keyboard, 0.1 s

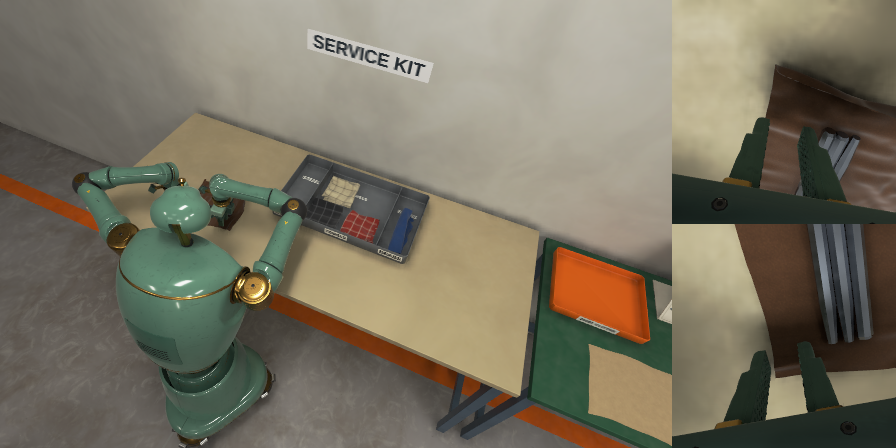R -378 1244 982, -12 99 3, 23 0 97, 25. L -534 1244 1021, 13 99 -3, 24 0 97, 26. Base. Camera 1287, 5 78 62, 100 -7 0

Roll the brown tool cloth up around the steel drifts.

-
